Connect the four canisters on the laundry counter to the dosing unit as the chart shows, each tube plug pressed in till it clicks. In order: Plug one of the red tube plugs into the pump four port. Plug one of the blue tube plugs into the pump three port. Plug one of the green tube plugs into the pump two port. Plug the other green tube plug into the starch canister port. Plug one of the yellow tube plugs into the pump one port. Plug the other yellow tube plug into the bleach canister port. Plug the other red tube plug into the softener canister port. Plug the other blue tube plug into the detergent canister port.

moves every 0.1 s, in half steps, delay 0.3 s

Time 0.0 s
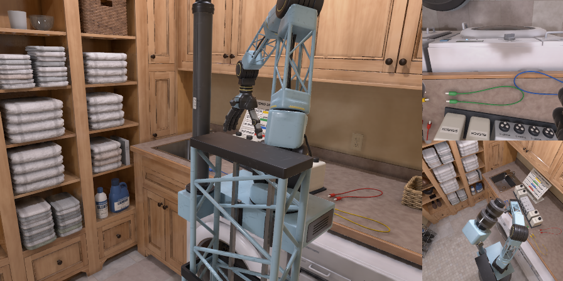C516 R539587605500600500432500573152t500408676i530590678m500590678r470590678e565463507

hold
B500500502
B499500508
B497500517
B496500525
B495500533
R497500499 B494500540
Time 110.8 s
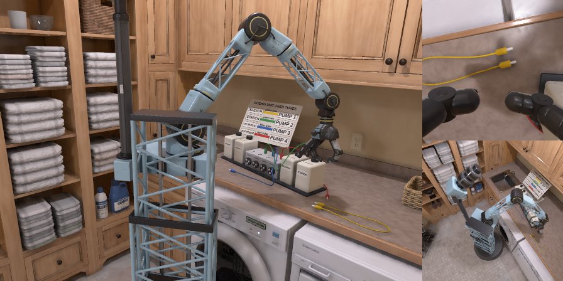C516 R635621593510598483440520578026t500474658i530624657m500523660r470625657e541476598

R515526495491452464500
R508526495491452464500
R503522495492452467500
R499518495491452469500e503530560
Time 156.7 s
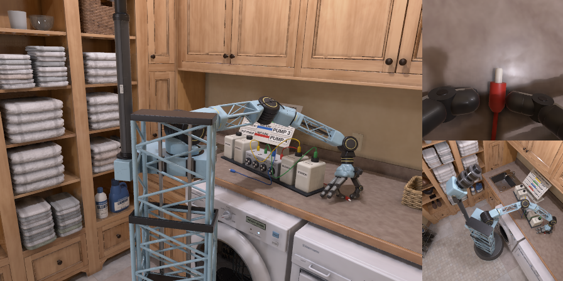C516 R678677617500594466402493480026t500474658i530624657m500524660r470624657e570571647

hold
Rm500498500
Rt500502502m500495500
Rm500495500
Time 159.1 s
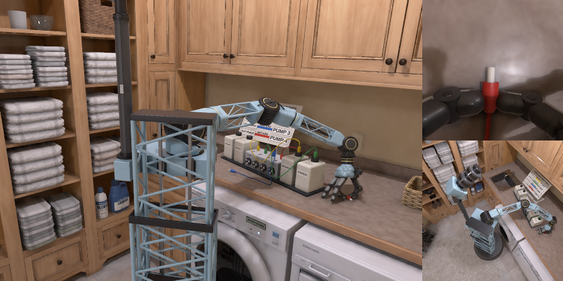C516 R678677617499594466402492481010t500479656i530599674m500513659r470615665e570571647

R501444498501502498500t500505498m500490496r500492505
R501428498r500492505
R503410499502502497500t500506497m500490495r500492504
R497394501503504495500i500501500
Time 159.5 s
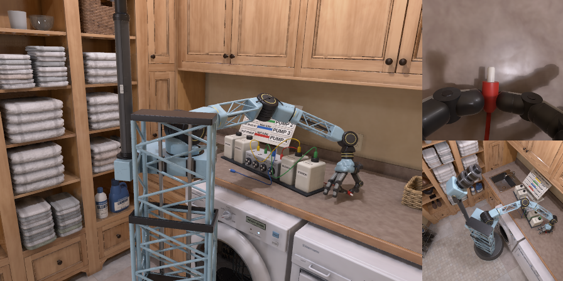C516 R678667617500594466402494481011t500479657i530593677m500513660r470605672e568565648

R492382505503504495500
R483380516507506492500t500507497m500489494r500497501
R473382528509508489500t500509496m500486492e450408517
R464386537510510487500t500510495m500484491
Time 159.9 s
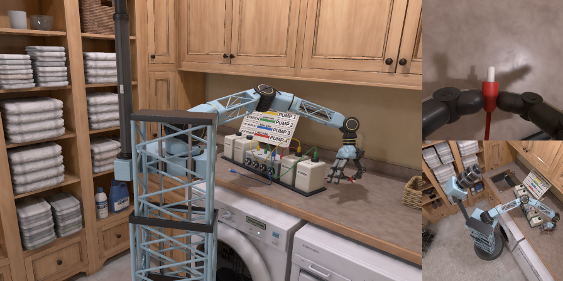C516 R677645617503595468401498483011t500479657i530594677m500513660r470597675e563551650

R460386539511512486500t500509495m500486492r500499500
R456392541514514485500t500507497i500499500m500489494r500499501
R454396545515514483500t500508496m500486493r500499500
R449398549515516483500t500507497m500489494
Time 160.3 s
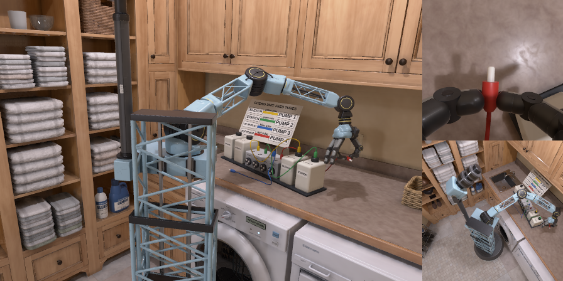C516 R671620625511596476401509490010t500479657i530594677m500513660r470594676e550531655

R446402554518518483500t500509495m500486492
R443410559519520481500t500510495i500501500m500484491r500501500
R441416563520520482500t500512494m500482489
R437424569521522480500t500513492m500479487
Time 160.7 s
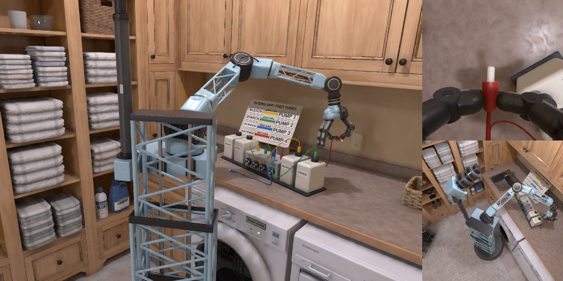C516 R660598636522596486403523504011t500479657i530593677m500513660r470593676e531514658

R433434572521524480500t500514492m500477486
R429448579523524481500
R430460581523524481500t500516491m500476485
R429472586523524481500e388490514
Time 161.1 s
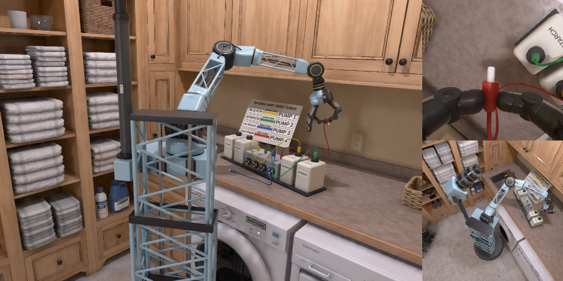C516 R647581651536593496410535525010t500480657i530594677m500513660r470594677e508503662

R425480593524522484500e390500515
R424486594523522486500e393514519
R424492594523522486500e393526522
R425496597520520486500
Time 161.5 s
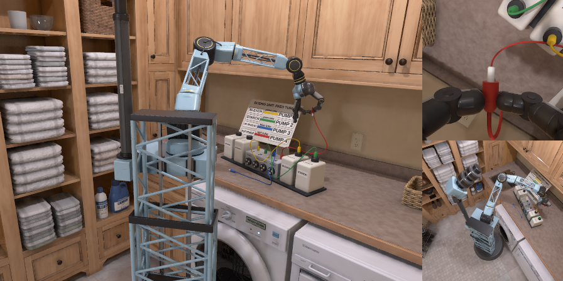C516 R632574670548587505422540547010t500480657i530594677m500513660r470594677e484501666

R424500599519518488500
R424506599521518489500
R425510597521516489500
R426512595521516489500
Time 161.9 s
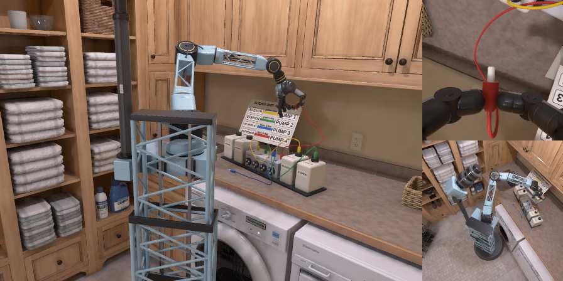C516 R616573691558581510435539565010t500480657i530594677m500513660r470594677e461509671

R427514598520516491500
R427518598520516491500
R427522598518514490500
R427524598518514490500
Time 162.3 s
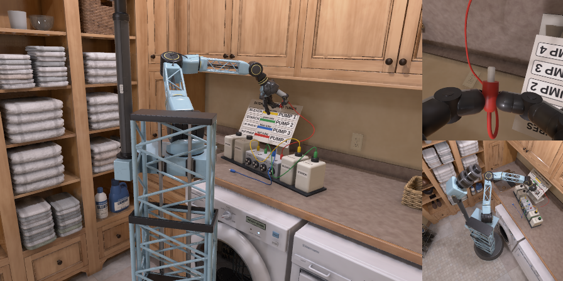C516 R600575713566574514447532579010t500480657i530594677m500513660r470594677e442523675

R428528596519514493500
R429534595519512493500
R431536594519512493500
R430542593519512493500
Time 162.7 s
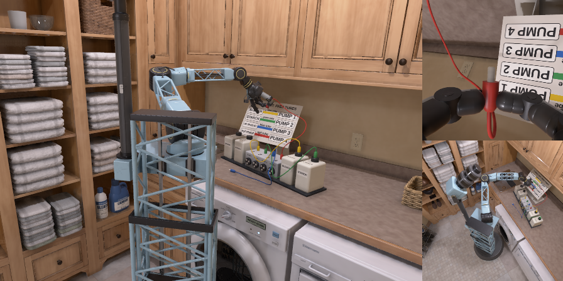C516 R584580734572568515459524588010t500480657i530594677m500513660r470594677e428543678

R432550592518510494500
R434556591518510494500
R437562586516510493500
R442574580515508495500
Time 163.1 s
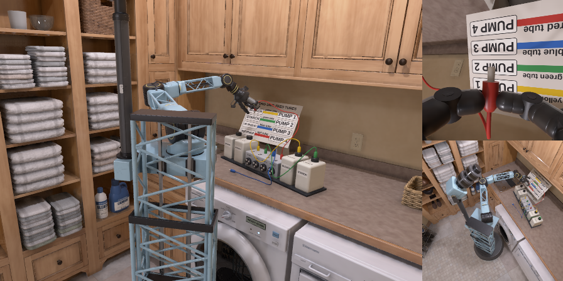C516 R570589755577561517469514594010t500480657i530594677m500513660r470594677e421564679

R448582571514506497500
R462584554511504497500
R474580536508504498500e504554498
R487568518e502540497
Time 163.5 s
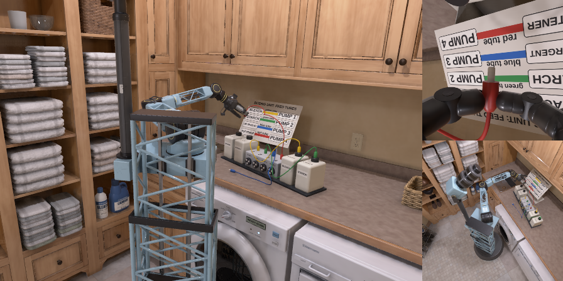C516 R557605773581556517477504597010t500480657i530594677m500513660r470594677e420584680

R493552508e500532496
R499530502m500477487e501516498
Rt500512494i500498501m500483491r500498501
Rt500508496i500496501m500488495r500496501
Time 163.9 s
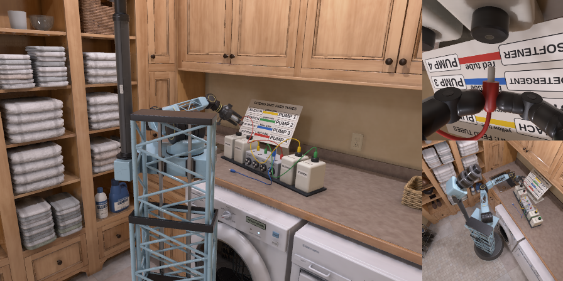C516 R553620778582555517479501598010t500480657i530594677m500513660r470594677e421594679

Ri500498501r500498501
Ri500500499r500500499
Ri500502499r500502499
hold
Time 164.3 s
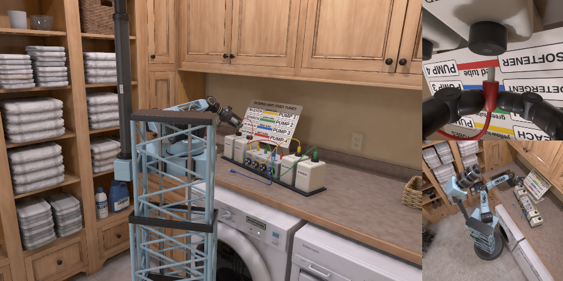C516 R553621778582555517478501598010t500480657i530591678m500514661r470591678e421595679

R499500497502500497500
R494502494506500487500
R492506490508500484500i500501500m500486493r500501500
R489506491507500485500t500510494m500484491
R495504492504502489500t500512493m500481489r500501500
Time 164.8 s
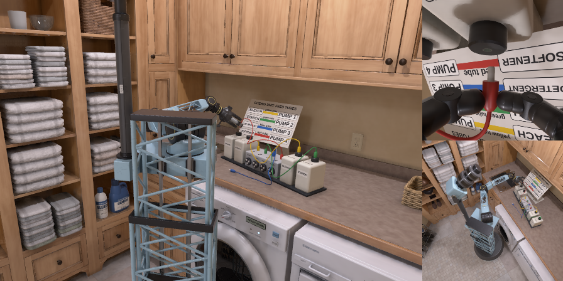C516 R553621778583553518478500598010t500480657i530593677m500514661r470593677e420598677

Rt500513493m500479488
R500502500t500514492m500477486
Rt500512493i500499500m500481489r500499500
Rt500509495i500497501m500487493r500496501
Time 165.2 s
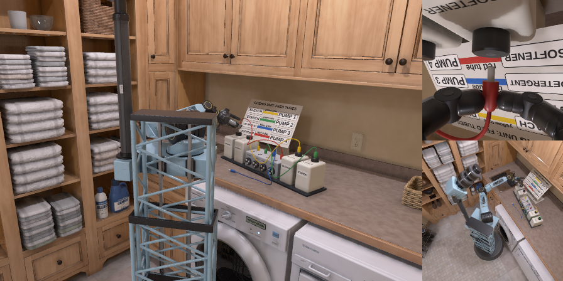C516 R552622776588544519479498598010t500480657i530594677m500514661r470594676e417606674

Rt500508496i500498500m500488494r500498501e496490500
Ri500501500e492474502
Rr500502499e489462503
Re491462504
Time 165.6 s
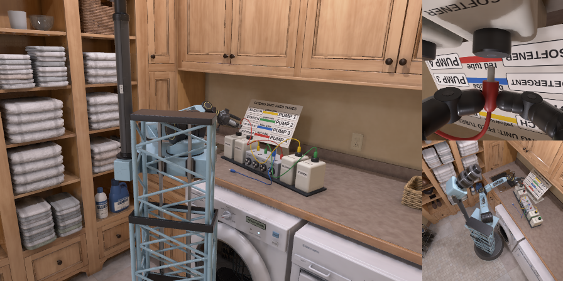C516 R552622776588544519479498598010t500480657i530592677m500514661r470592677e417605674

Re490462501
Re492462502
Re495462504
R497506498502500489500
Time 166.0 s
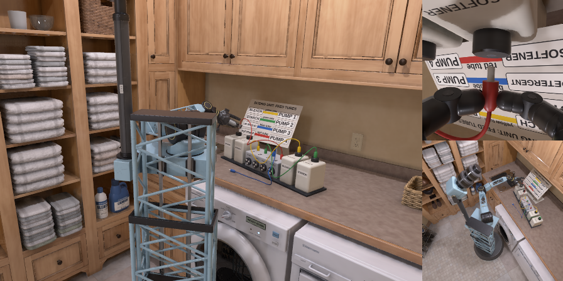C516 R552622776588544520479498598010t500480657i530594677m500514661r470593676e415597675

R490514497505498477500e485566479
R489520498503498476500i500501499m500486492r500501500e487572476
R496512500t500510495m500484491e500548488
R503508499t500509495i500499500m500485492r500500501e507528497
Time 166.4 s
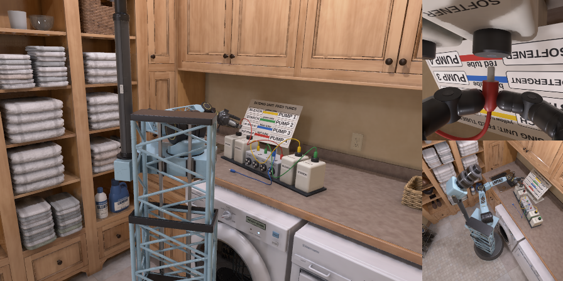C516 R551623776591537521478499598010t500480657i530594677m500514661r470594676e413600673

R505508499t500508496i500499500m500488493
R502506501r500499500
R500504500
Ri500501500
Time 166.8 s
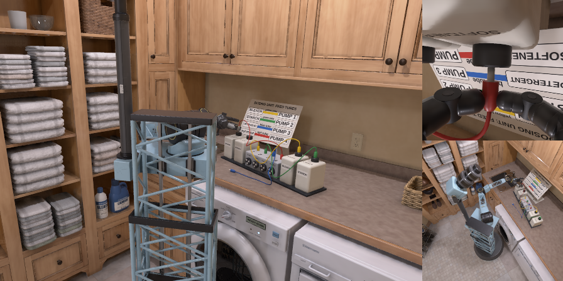C516 R551625776593532521478499598010t500480657i530594676m500514661r470595677e413606672

hold
hold
hold
R500506500t500509495m500485492r500501500
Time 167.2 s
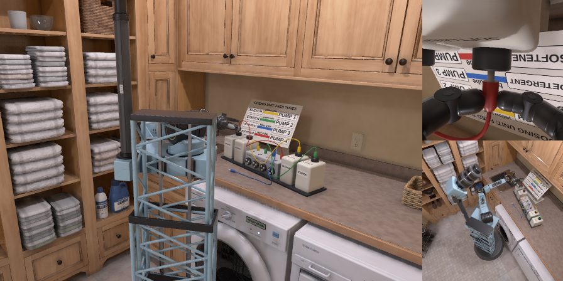C516 R550626776593532521478499598010t500480657i530594676m500514661r470594676e413607672

R498508499m500486493
R498510499t500510495m500484491
R500512500t500512494m500481489
R502512501t500513493m500479488
R502512501t500515492m500477486
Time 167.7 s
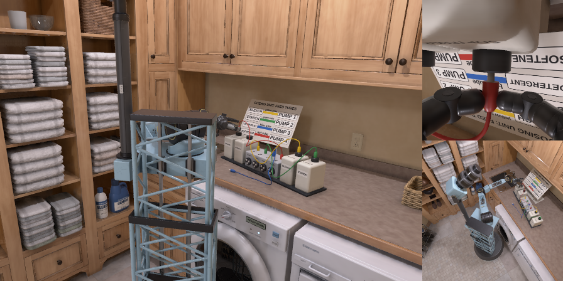C516 R550626776593531521478499598010t500480657i530594676m500514661r470595676e413607672

R502516501t500516491m500475484e502500501
R502520501e498498499
R502522501e499506497
R502526501e503510499
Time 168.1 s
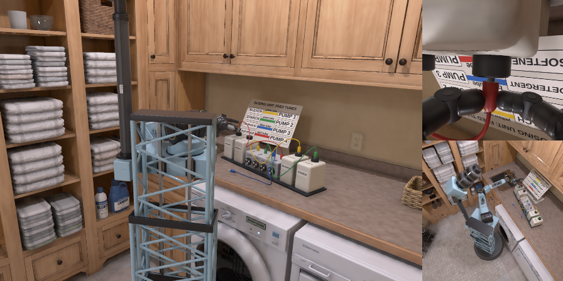C516 R550628776593531521478499598010t500480657i530594676m500513661r470595676e413608672

R500522500e499506497
R500526500t500515492m500475483e500502500
Re502504501
R502518501502500501500t500512494m500480488
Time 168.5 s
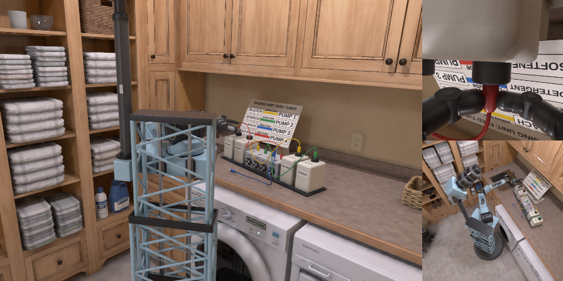C516 R550629776593531521478499598010t500480657i530594676m500513661r470595676e413607672

R502508501t500504498m500493496
R502500501t500499500m500499500e501506498
R502494501m500501500
R503492499t500499500
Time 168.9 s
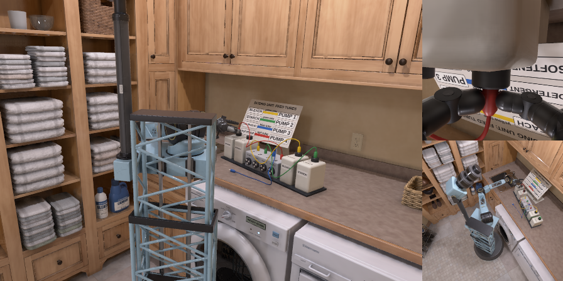C516 R550630776593531521478499598010t500480658i530594676m500513661r470595676e413607672

R503492499t500499500m500501500
R502494501t500497500m500503500e504510500
Rt500493499i500510495m500509499r500510495e504514498
Rt500491500i500517491m500512499r500519490
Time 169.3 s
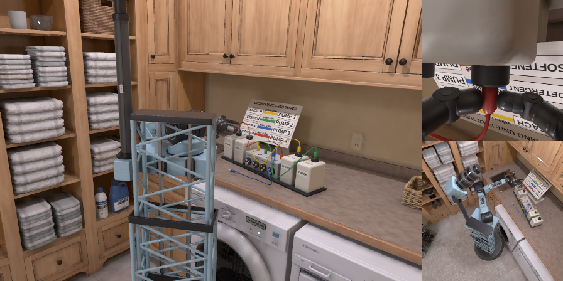C516 R550629776592532521478499598013t500478658i530594676m500515661r470595676e413607671

Rt500494500i500517491m500508499r500520489
Rt500499501i500516489m500503500r500515490
R498498499t500503500i500514489m500499500r500507494
R490494497t500504500i500512491r500505496
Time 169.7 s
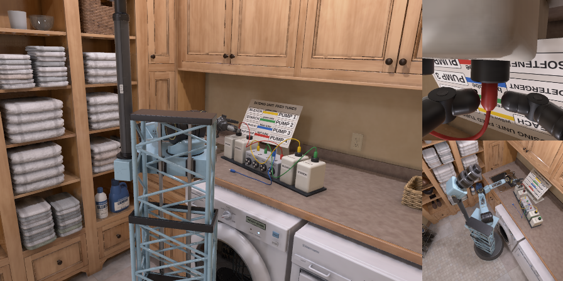C516 R550629776592532521478499598028t500472657i530606671m500523660r470608670e413609671

R480486495t500503500r500505496
R469480493i500504497m500499500r500506495
R460476490r500505496
R444474485r500505496
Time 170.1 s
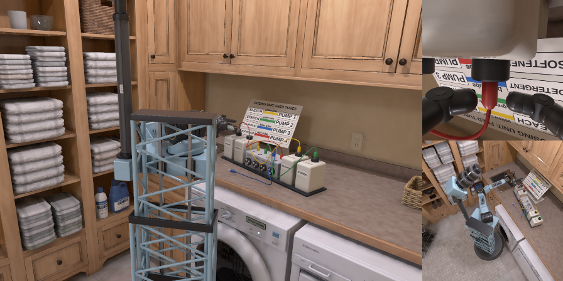C516 R549628776592532521478499598027t500473657i530622659m500524660r470616664e411608670

R434474481500500500500r500505496e448472471
R447480480491496506500
R465486477482492515500
R476496462474490519500e463414487
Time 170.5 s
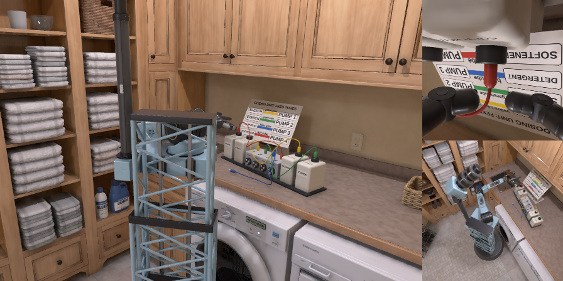C516 R538623773592532522477499597026t500474658i530625657m500523660r470622660e402605665

R474506447469486524500r500501499e465418484
R471516436467482527500e467422480
R474520431467480527500e470432477
R478526428468478525500
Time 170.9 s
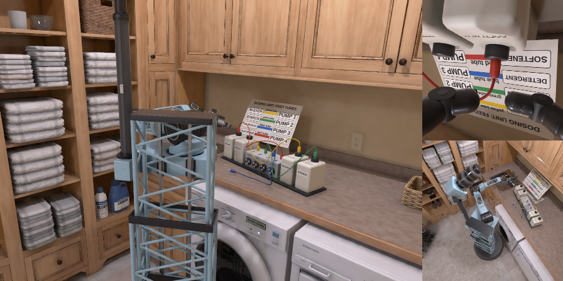C516 R530621766587544523470510595026t500474658i530625657m500523660r470624657e394587662

R480530429468476525500e483434482
R480532429468474525500e493436489
R482536429469472524500e506408494
R484534430471468525500
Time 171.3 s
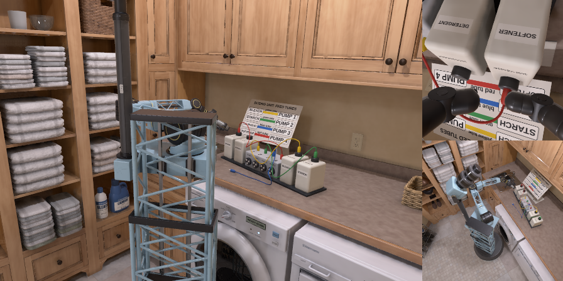C516 R524626752572565523451524584026t500474658i530625657m500523660r470625657e388571657

R488540427471466525500
R492540432472464523500
R497542435475460522500
R502540438477458523500
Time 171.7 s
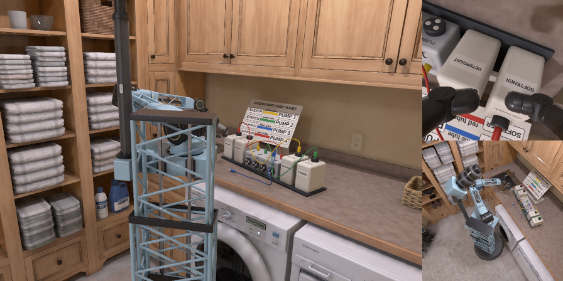C516 R519635736554581523429530564026t500474658i530625657m500523660r470625657e390549656

R507538441478458522500
R513538447480458521500e577444530
R517536452486456520500e583456534
R523536453486454520500
